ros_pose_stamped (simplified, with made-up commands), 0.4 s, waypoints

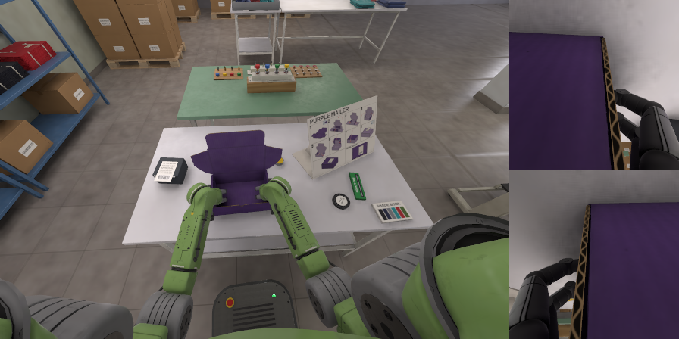R 526 -122 16, 49 0 -87, 0 100 0, 5, tips 19 -11 129, 18 10 129, -18 10 128, -18 -11 129. L 528 122 17, 48 -1 -88, 0 100 -1, 5, tips 18 12 129, 18 -9 128, -18 -10 128, -18 11 129. Base. Head -7 53. Camera 104 -9 766, 60 -7 -80, -12 -99 0
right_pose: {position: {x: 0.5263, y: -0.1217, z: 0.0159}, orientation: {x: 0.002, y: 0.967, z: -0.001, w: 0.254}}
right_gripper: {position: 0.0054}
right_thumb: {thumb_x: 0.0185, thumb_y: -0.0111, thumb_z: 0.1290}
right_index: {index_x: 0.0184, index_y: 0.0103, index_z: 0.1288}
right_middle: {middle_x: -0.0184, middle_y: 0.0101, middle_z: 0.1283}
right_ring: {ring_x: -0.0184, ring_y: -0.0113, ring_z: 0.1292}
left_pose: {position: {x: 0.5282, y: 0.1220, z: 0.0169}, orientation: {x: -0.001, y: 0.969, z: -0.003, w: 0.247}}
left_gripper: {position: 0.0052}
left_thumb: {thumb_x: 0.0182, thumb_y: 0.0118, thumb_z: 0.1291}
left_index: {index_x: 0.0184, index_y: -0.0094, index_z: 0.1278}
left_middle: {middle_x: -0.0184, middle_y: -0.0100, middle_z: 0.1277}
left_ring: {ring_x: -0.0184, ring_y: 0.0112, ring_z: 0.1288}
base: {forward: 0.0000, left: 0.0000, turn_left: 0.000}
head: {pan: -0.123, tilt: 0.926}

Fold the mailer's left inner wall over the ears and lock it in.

right_pose: {position: {x: 0.5245, y: -0.1214, z: 0.0089}, orientation: {x: -0.001, y: 0.965, z: 0.003, w: 0.262}}
right_gripper: {position: 0.0000}
right_thumb: {thumb_x: 0.0185, thumb_y: -0.0089, thumb_z: 0.1287}
right_index: {index_x: 0.0184, index_y: 0.0048, index_z: 0.1261}
right_middle: {middle_x: -0.0184, middle_y: 0.0059, middle_z: 0.1261}
right_ring: {ring_x: -0.0184, ring_y: -0.0049, ring_z: 0.1260}
left_pose: {position: {x: 0.5236, y: 0.1223, z: -0.0026}, orientation: {x: 0.000, y: 0.964, z: -0.001, w: 0.266}}
left_gripper: {position: 0.0000}
left_thumb: {thumb_x: 0.0182, thumb_y: 0.0080, thumb_z: 0.1275}
left_index: {index_x: 0.0184, index_y: -0.0065, index_z: 0.1257}
left_middle: {middle_x: -0.0184, middle_y: -0.0068, middle_z: 0.1259}
left_ring: {ring_x: -0.0184, ring_y: 0.0049, ring_z: 0.1261}
base: {forward: -0.0001, left: 0.0000, turn_left: 0.000}
